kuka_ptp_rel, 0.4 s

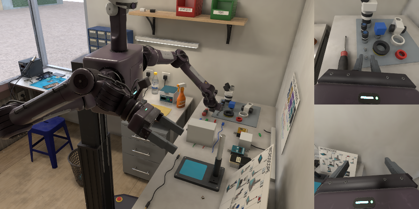R joints 102 128 -63 140 -57 3 -79, 399 -439 527, 90 -6 -42, 2 -98 20, 110. L joints 72 59 -119 63 -35 -41 -13, 507 660 70, 27 74 -61, 94 -34 0, 22. Torso joints 829. Base. Camera 485 -969 904, -22 86 -46, 96 27 3

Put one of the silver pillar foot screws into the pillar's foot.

R: PTP_REL {A1 0.01, A2 -0.04, A3 0.18, A4 -0.03, A5 -0.13, A6 0.10, A7 0.08}
L: PTP_REL {A1 -5.02, A2 -6.74, A3 -2.24, A4 -12.12, A5 3.97, A6 6.47, A7 1.34}
